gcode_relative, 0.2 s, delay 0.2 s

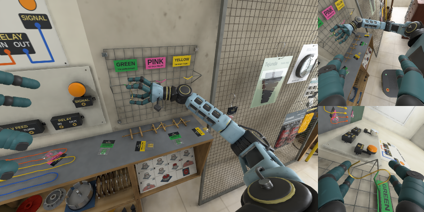R 589 -213 295, 54 84 6, -35 16 92, 79, tips 19 -50 131, 19 45 132, -19 49 131, -19 -47 131. L 334 33 428, 8 -77 -63, -100 -2 -9, 112, tips 19 66 131, 19 -66 131, -19 -66 131, -19 66 131. Base. Head -33 32. Camera 128 -50 524, 71 -46 -54, -55 -84 0

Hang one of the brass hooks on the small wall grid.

T1 G91 G1 X1.7 Y0.3 Z-7.3 A0.0 B0.0 C-0.2 S76.5
